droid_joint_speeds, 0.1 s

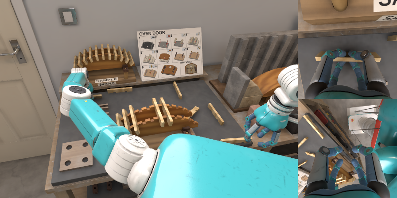R joints 115 48 -67 126 121 -82 -25, 261 -60 1076, 0 11 -99, -64 76 8, 37, tips 0 -25 123, 25 0 123, 0 25 123, -25 0 123. L joints 61 75 -78 39 -72 53 -44, 529 722 830, 33 16 -93, 90 -34 26, 14, tips 0 13 122, 13 0 122, 0 -15 122, -15 0 122. Torso joints 389. Base. Camera -212 160 1551, 74 20 -64, 28 -96 3

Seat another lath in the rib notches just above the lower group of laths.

[0.00, 0.00, 0.00, 0.00, 0.00, 0.00, 0.00, 0.71, 0.000, 0.000, 0.000, 0.000, 0.000, 0.000, 0.000, 0.000, 0.000, 0.000, 0.000, 0.000, 0.03, 0.03, 0.00, 0.02, -0.01, 0.03, 0.01, 1.00, 0.000, 0.007, 0.010, 0.005, 0.000, 0.015, 0.000, 0.000, 0.000, 0.000, 0.000, 0.010, 0.000, 0.000, 0.000, 0.00]
